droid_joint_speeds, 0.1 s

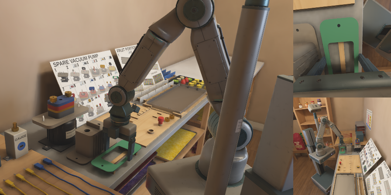R joints -67 19 -17 133 11 28 97, 282 280 33, 1 0 -100, -83 -56 -1, 91. Torso joints 448. Base. Camera -482 594 563, 82 -44 -35, -44 -89 9

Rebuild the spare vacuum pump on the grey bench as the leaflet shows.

[-0.15, -0.39, -0.14, -0.10, -0.27, 0.46, 0.24, 0.26, -0.001, 0.000, 0.000, 0.00]
